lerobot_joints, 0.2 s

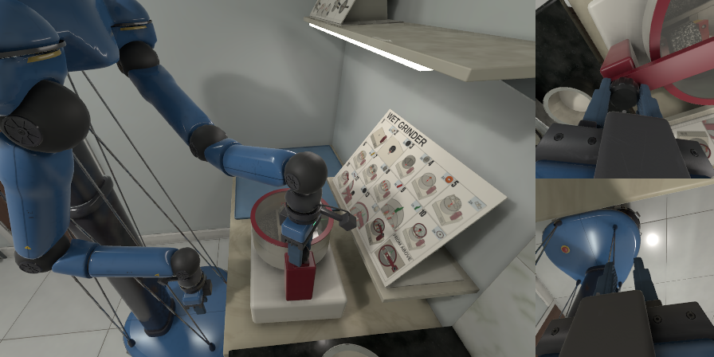R joints 0 -36 116 0 -80 0, 204 -217 -16, -1 0 -100, 0 -100 0, 26. L joints -50 58 49 0 -106 -167, 495 -272 283, 0 0 -100, 60 80 0, 38. Torso joints 731. Base. Camera 409 -621 758, 4 80 -59, 100 -8 -4
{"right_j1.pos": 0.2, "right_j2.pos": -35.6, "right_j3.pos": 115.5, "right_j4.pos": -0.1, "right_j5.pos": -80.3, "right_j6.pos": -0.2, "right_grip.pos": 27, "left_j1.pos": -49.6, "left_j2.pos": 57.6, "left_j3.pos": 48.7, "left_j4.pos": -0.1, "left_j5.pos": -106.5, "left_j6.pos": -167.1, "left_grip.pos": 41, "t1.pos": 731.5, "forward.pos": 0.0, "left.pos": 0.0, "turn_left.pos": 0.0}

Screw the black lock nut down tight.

{"right_j1.pos": 0.3, "right_j2.pos": -35.6, "right_j3.pos": 115.5, "right_j4.pos": -0.1, "right_j5.pos": -80.2, "right_j6.pos": -0.2, "right_grip.pos": 27, "left_j1.pos": -49.7, "left_j2.pos": 57.6, "left_j3.pos": 48.8, "left_j4.pos": -0.2, "left_j5.pos": -106.5, "left_j6.pos": -167.1, "left_grip.pos": 51, "t1.pos": 731.5, "forward.pos": 0.0, "left.pos": -0.1, "turn_left.pos": 0.0}
